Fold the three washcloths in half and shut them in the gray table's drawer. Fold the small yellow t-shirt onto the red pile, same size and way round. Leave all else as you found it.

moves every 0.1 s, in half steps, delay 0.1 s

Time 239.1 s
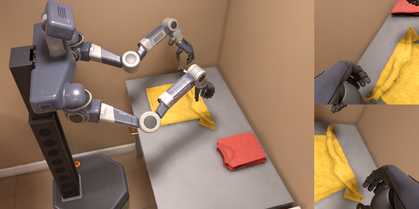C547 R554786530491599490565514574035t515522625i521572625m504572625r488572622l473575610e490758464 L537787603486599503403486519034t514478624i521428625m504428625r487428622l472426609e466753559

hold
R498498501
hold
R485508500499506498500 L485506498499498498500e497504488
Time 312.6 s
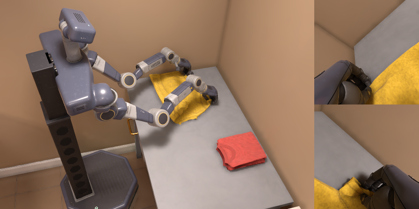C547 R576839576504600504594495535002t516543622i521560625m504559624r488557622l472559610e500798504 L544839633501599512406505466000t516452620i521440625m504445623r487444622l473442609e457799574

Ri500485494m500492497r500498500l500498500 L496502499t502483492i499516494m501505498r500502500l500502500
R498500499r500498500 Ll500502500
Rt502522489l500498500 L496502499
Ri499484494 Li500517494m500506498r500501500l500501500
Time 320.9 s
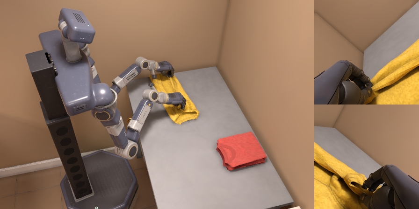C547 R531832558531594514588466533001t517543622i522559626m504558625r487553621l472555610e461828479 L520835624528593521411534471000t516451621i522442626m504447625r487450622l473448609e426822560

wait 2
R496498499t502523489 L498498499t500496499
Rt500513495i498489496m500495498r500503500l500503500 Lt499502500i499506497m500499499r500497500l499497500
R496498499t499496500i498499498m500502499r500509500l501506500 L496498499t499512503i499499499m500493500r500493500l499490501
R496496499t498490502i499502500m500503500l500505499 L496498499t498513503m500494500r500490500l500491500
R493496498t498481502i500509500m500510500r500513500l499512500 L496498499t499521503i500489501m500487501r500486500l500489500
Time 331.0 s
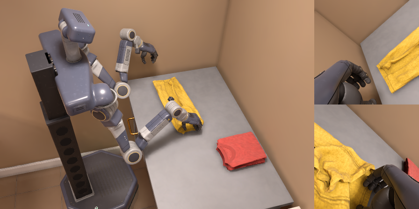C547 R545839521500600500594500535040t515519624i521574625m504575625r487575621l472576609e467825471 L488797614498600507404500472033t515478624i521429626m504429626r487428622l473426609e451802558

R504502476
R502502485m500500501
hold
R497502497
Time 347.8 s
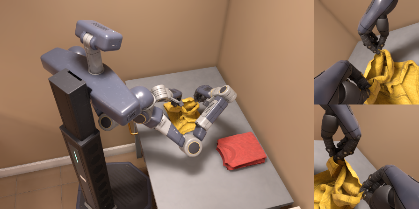C547 R556810541484597521442474577000t515550621i523555626m504552624r487550622l473551609e536804464 L526810533507599510443512419000t511453621i518447625m504446624r487451621l473449609e439804505

R507532467502502501500e481516483 L507532467e497514511
R503520481 L503520481500502500500
L500506494
hold
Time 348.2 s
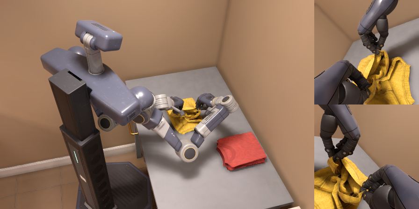C547 R558815535484596523443472577000t515550621i523555626m504552624r487550622l473551609e533807461 L528816527507599510441513421000t511453621i518447625m504446624r487451621l473449609e439806507

R498498501 L496498501
hold
hold
hold
hold
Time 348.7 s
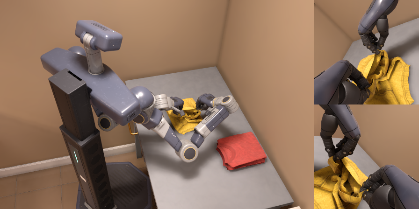C547 R558815535484596522443472577000t515550621i523555626m504552624r487550622l473551609e533807461 L528816527507599510441512420000t511453621i518447625m504446624r487451621l473449609e439806507

R500508492501500502500 L500508492
R504516484 L502516485502502499500e501508510
R505520480502502501500 L503522481e503512518
R503522482 L503522481e502510514
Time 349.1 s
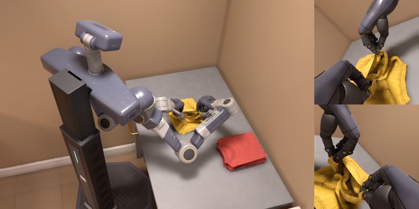C547 R559819533483596523443471577000t515550621i523555626m504552624r487550622l473551609e532808460 L528819525508599511440513421000t511453621i518447625m504446624r487451621l473449609e439807508

R503524482 L501522481499502498500e497506505
R503524482 L501524483
R505524482502500499500 L503526481500502500500
R505526480502502501500 L503526481500502500500
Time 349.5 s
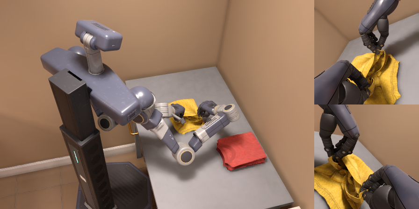C547 R561824529483595524444470577000t515550621i523555626m504552624r487550622l473551609e529810459 L529824521508599511439513422000t511453621i518447625m504446624r487451621l473449609e438808509

R505528480 L503526481
R503526482 L501526483501502498500
R499516490 L499516490
R497504497 L497506497500502500500
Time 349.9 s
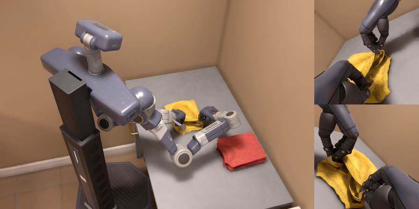C547 R562830525482595525445469577000t515550621i523555626m504552624r487550622l473551609e526812458 L530830517509599511439514422000t511453621i518447625m504446624r487451621l473449609e437809510

hold
hold
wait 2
L498496499
hold
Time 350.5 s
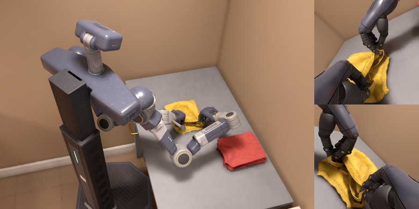C547 R562830525482595525445469577000t515550621i523555626m504552624r487550622l473551609e527812458 L530830517509599511438514423000t511453621i518447625m504446624r487451621l473449609e437809510

hold
R498498501 L496498501
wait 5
R499498496t503516491i497484493m500496498l500501500 L498498499t507481491i502516493m500507497
R501496496t502504498i497492497m500500499r500504500l500504500 L497498497t506493497i502509496m500502499r500496501l499496500
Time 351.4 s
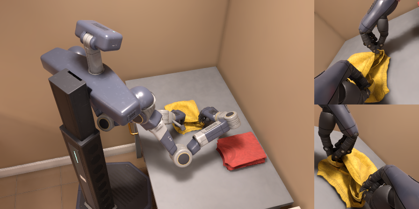C547 R562830526482595525445470577000t515550621i523555626m504552624r487550622l473551609e527811458 L530830517509599511438514423000t511453621i518447625m504446624r487451621l473449609e437809510

R502496493t500487503i498503499m500508501r500510500l498510500 Lt504509502i502496499m500495500r500489501l499489500
R502498493t500482504i498506500m500508501l500509500 Lt503515503i501491500m500493500r500491500l499486501
Rt501479505i498507500m500508502r500508500 Lt504517503i501490500m500493500r501493499l500491500
Rt501486502m500504501r500505500l501505500 Lt503512502i501493501r500494500l500495500
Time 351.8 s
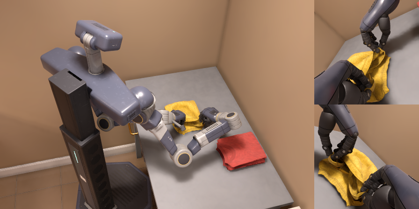C547 R563829524482595525445469577006t515538623i522559625m504559625r487559621l472560609e527811458 L530829517509599511438514423006t514462623i520442625m504441625r487443622l472438610e437809509

Rt500496500i499502500 Lt501504501i501498501m500499501r500496500
Lt500499500
Rt500502500i501499500 Li500501500m500501500
hold
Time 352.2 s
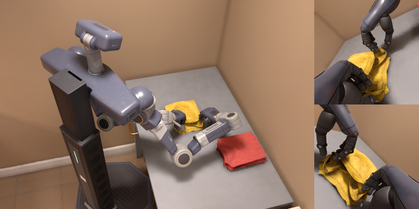C547 R563829524482595525445469577016t515531625i521562625m504562625r487562621l472564609e527811458 L530829517509599511438514423015t515468624i521438626m504439625r487438621l472435610e437809510

Rt500501500
hold
R498494499t500497500i500504500m500504500r500504500l500504500 L498498499498500501500t500504500i500496500m500495500r500495500l500496500
R502482491t500495500i500506500m500506500r500505500l500506500e510486485 L498486499491504507500t500506500i500495500m500494500r500494500l500495500
R504468484t500496500i500504500m500504500r500503500l500503500e517472472 L498472499485510513500t500504500i500497500m500496500r500496500l500497500
R505460482t500495500i500505500m500505500r500504500l500504500e518468468 L496464499482512516500t500505500i500496500m500496500r500496500l500496500
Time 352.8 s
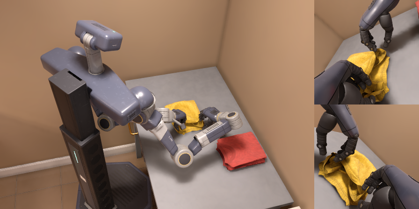C547 R564826522482595525445470578024t515528624i521566625m504567625r487567622l472569609e529808455 L530827516504600505435506424024t515473624i521434626m504434625r487433621l472431610e439807508

R505458482500502500500m500503500r500503500l500503500e515468471 L493464504483512515500i500497500m500497500
R503458482498510499500e505480474 L490462515488514510500
R500456484495520497500e493490475 L486460525495518505500
R498456484493524496500 L481458530499520502500
